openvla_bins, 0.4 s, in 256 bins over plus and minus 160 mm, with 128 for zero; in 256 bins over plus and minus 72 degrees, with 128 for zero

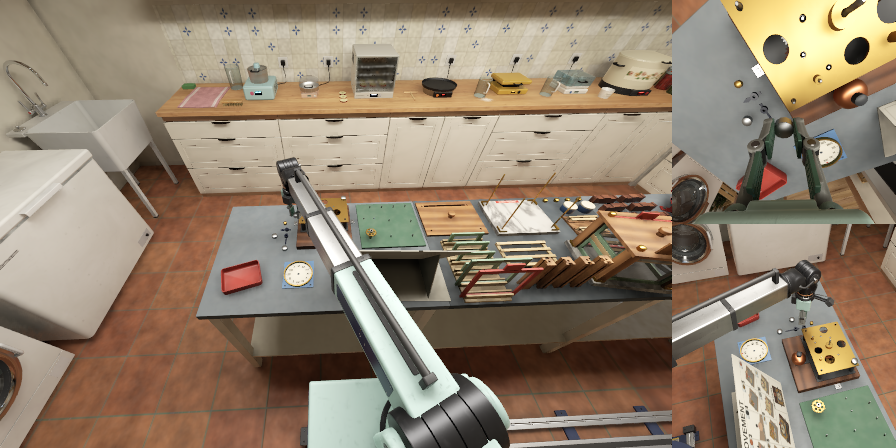R -171 -45 1063, 0 67 74, 90 32 -29, 23. Base. Head -2 48. Camera 900, 0 -67 -74

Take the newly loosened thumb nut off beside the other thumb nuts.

82 145 115 128 180 184 0 128 128 128 128 128
